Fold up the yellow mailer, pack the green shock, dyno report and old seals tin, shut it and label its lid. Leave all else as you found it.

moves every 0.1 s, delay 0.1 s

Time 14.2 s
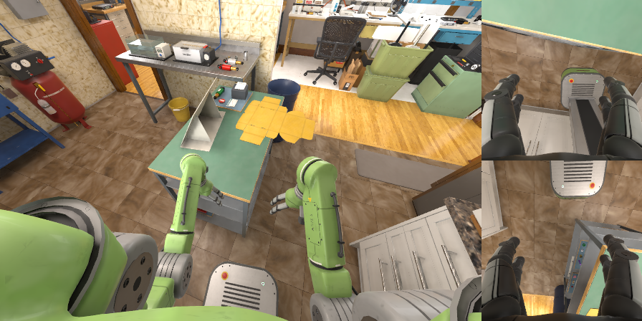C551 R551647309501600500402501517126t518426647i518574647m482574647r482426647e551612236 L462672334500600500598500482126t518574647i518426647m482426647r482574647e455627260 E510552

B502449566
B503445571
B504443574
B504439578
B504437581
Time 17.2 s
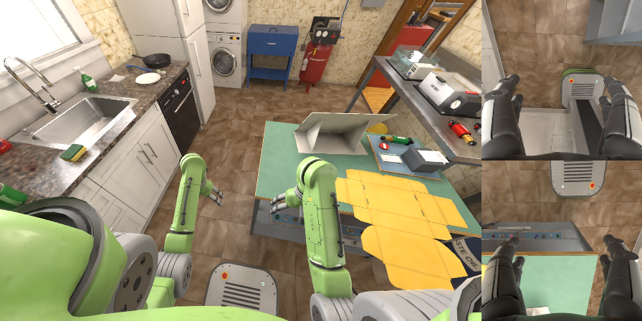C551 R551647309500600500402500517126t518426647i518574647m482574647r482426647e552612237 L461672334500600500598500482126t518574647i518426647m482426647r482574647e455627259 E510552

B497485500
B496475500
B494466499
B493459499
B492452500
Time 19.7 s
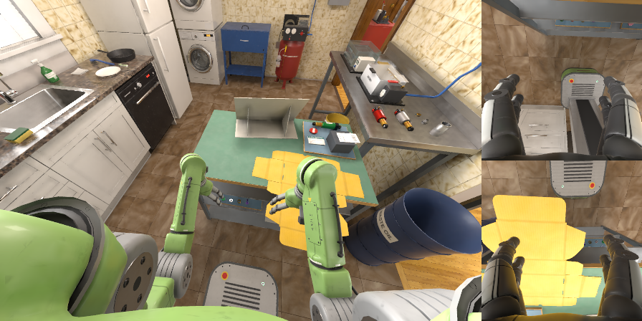C551 R551647309500600500402500517126t518426647i518574647m482574647r482426647e553612237 L462672334500600500598500482126t518574647i518426647m482426647r482574647e456627259 E510552

hold
hold
E490503
E473507
E459511
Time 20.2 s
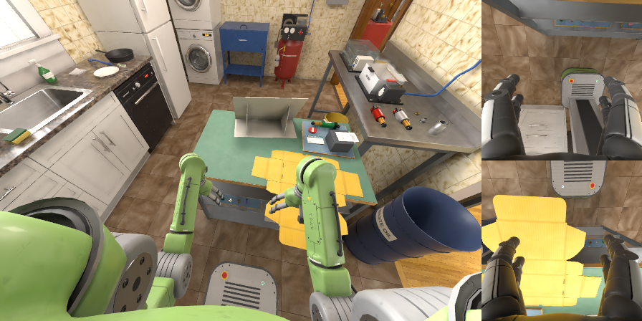C551 R549647310500600500401500516126t518426647i518574647m482574647r482426647e552612238 L460672333500600500599500484126t518574647i518426647m482426647r482574647e455627258 E509552

E462510
hold
hold
hold
hold
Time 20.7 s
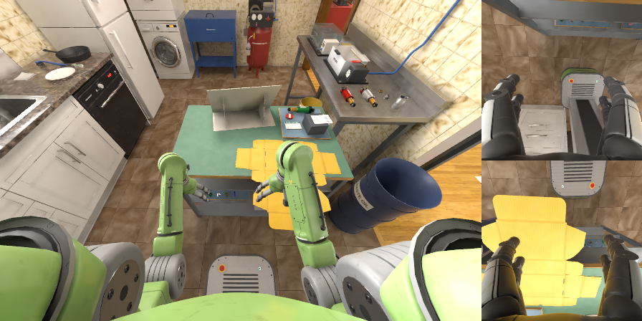C554 R538647316500600500400500501126t518426647i518574647m482574647r482426647e551612246 L446671326500600500600500499126t518574647i518426647m482426647r482574647e452626252 E500554

hold
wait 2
B501496500
B503486498
B506472497
B509459496
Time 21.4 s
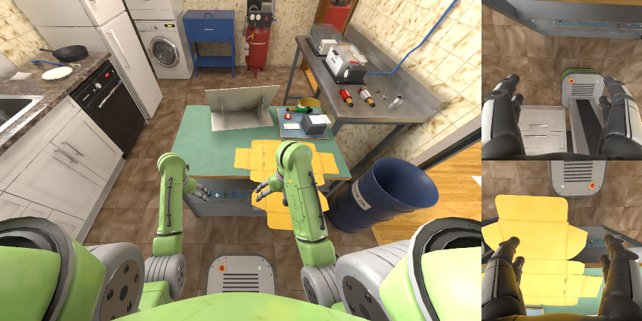C554 R539646317501600500400501501126t518426647i518574647m482574647r482426647e552612246 L447671327501600500600499499126t518574647i518426647m482426647r482574647e453626252 E500554

B512449495
B513443493
B512443493
B511446494
B510453495
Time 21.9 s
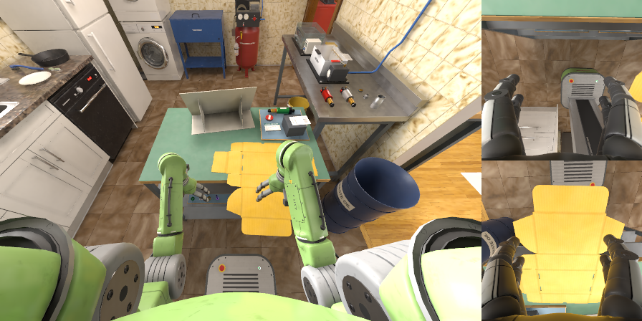C554 R537647316500600500400500501126t518426647i518574647m482574647r482426647e546612245 L445671326500600500600500499126t518574647i518426647m482426647r482574647e447626250 E500554

B509464496
B505478498
B502491499
hold
hold
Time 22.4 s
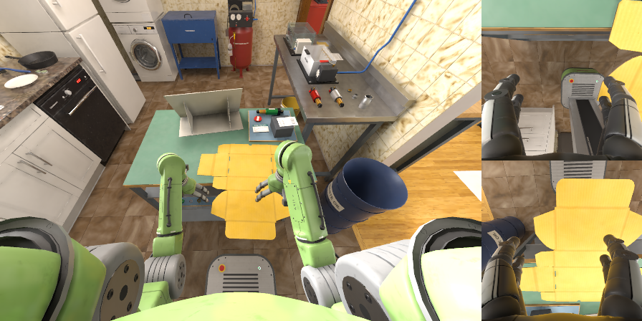C554 R536647316500600500400500501126t518426647i518574647m482574647r482426647e549612245 L444671326499600500600501499126t518574647i518426647m482426647r482574647e449626251 E500554

hold
hold
hold
hold
hold
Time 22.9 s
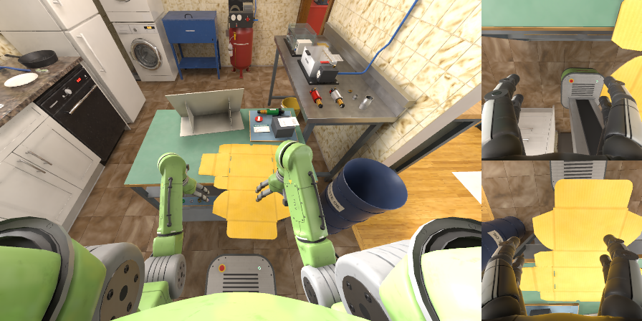C554 R537647316500600500400500501126t518426647i518574647m482574647r482426647e551612246 L445671326500600500600500499126t518574647i518426647m482426647r482574647e452626252 E500554

hold
L499499500500501500500t500499500i500501500m500501500r500499500
L500498504501505498500t500494500i500506500m500506500r500494500
L501496509501510497500t500488500i500512500m500512500r500488500
L501493515502517495500t500489500i500511500m500511500r500489500
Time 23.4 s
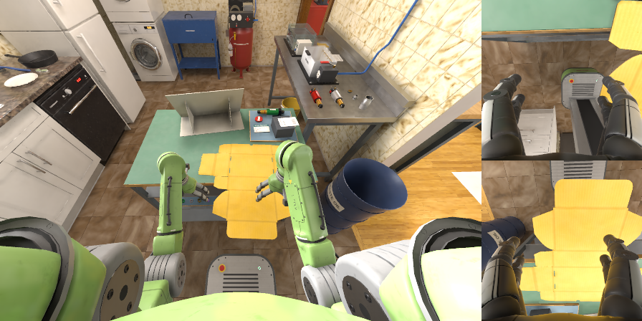C554 R538646317500600500400500501126t518426647i518574647m482574647r482426647e551612246 L446671328502600500600498494123t518570647i518430647m482430647r482570647e452626253 E500554

L500491520503522494500t500491500i500511500m500511500r500489500
L499491522504523494500t500494500i500511500m500511500r500489500
L499490522505524494500t500495500i500511500m500511500r500489500
L498489520505524494500t500495500i500511500m500511500r500489500
L497489519506524494500t500493500i500511500m500511500r500489500
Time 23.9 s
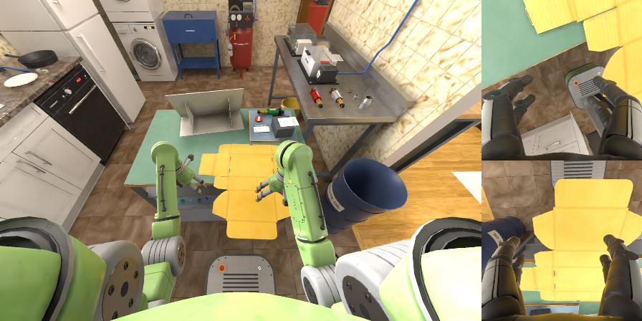C554 R538647316500600500400500501126t518426647i518574647m482574647r482426647e551612246 L446666339513599503589490455091t518556647i518449647m482449647r482551647e450625262 E500554

L497489518506523494500t500492500i500511500m500511500r500489500
L497489516507523494500t500492500i500511500m500511500r500489500e493499517
L497489515507523494500t500491500i500512500m500512500r500488500
L497489514508523494500t500491500i500512500m500512500r500488500
L496489512508523495500t500492500i500512500m500512500r500488500
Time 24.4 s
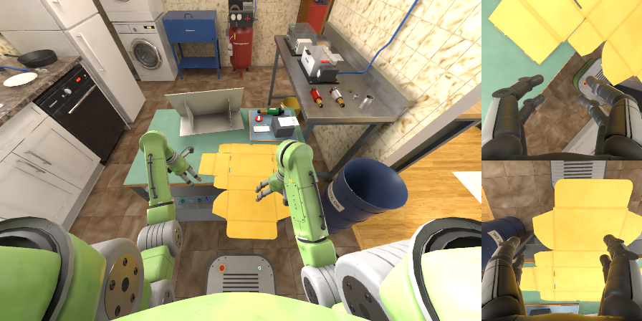C554 R537646316500600500400500501126t518426647i518574647m482574647r482426647e551611246 L445660348526596506560489421061t518543647i518466647m482466647r482534647e446623272 E500554

L496491510508523495500t500489500i500506500m500506500r500494500
L496492509509523494500t500488500i500506500m500506500r500494500e492492511
L497493507509522494500t500487500e492492509
L497493505510522494500t500496499i500508498m500508498r500492498e492494508
L497495503510522493500t500490496i500518494m500518494r500482494e492494507
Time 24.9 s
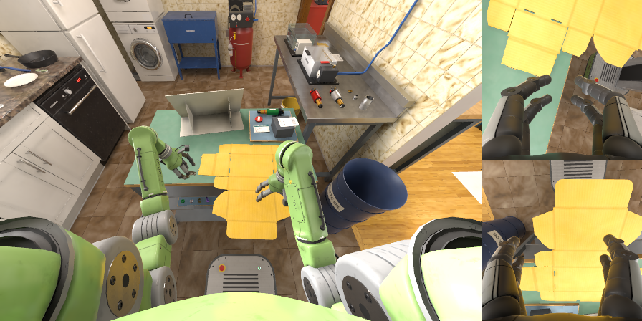C554 R538647316500600500400500501126t518426647i518574647m482574647r482426647e551612245 L443657354539592507521498402033t518526647i518476647m482476647r482524647e442620278 E500554

L497496501510522493500t500498500i500499500m500499500r500501500e492495506
L498498500511521493500t500499501
L498500498511521492500
L499500496512521492500
L499502495512520492500
